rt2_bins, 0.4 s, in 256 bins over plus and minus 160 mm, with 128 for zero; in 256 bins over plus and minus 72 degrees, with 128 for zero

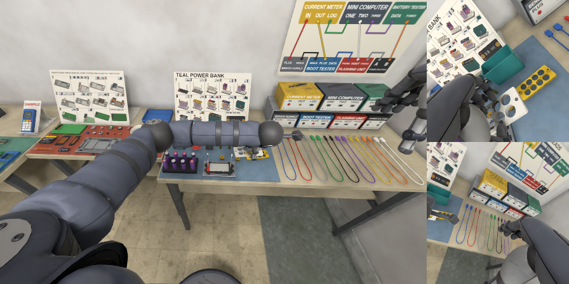R 445 -193 439, 0 0 -100, 100 0 0, 96, tips 15 -12 123, 21 106 124, 4 106 125, -13 107 122, -28 104 102. L 582 36 127, -2 6 -100, -91 -41 -1, 27, tips 16 -18 107, 16 -76 108, 6 -45 62, -10 -42 56, -22 -42 51. Base. Camera 126 27 620, 66 24 -71, 34 -94 0

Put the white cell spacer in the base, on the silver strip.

0 128 128 128 128 128 128 0 128 128 128 128 128 128 128 128 128 128 128 128 128 128 128 105 188 130 126 128 119 223 128 128 128 128 128 128 128 128 128 128 127 127 128 128 128 128 128 128
